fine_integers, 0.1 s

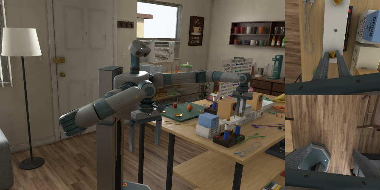R 285 -545 233, 0 0 -100, -63 -78 0, 128. L 764 238 192, 0 0 -100, -94 35 0, 22. Base. Camera 535 -1494 712, -26 93 -24, 96 28 3
28478,-54454,23329,29582,-10473,41,12800,76430,23790,19248,-17967,25753,-19,2183,0,0,0

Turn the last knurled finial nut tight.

28489,-54459,23324,29567,-10470,42,12800,76517,23795,19273,-8738,30173,-6,1392,-3,11,2
